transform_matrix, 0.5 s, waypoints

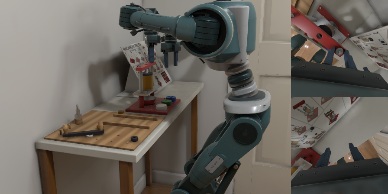R 348 -370 152, 0 0 -100, -48 -88 0, 59. L 379 -142 214, 1 0 -100, 46 -89 0, 31. Base. Camera -170 1353 455, 35 -90 -26, -93 -36 -3
right matrix: 0.877 -0.480 0.004 0.348 -0.480 -0.877 -0.001 -0.370 0.004 -0.001 -1.000 0.152; gripper: 0.059
left matrix: 0.886 0.463 0.007 0.379 0.463 -0.886 0.002 -0.142 0.007 0.001 -1.000 0.214; gripper: 0.031
base: 0.000 0.000 0.000

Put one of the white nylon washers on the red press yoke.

right matrix: 0.879 -0.476 0.004 0.348 -0.476 -0.879 -0.001 -0.370 0.005 -0.001 -1.000 0.152
left matrix: 0.882 0.470 0.006 0.379 0.470 -0.882 0.004 -0.142 0.007 -0.001 -1.000 0.227; gripper: 0.036
base: 0.000 0.001 0.000
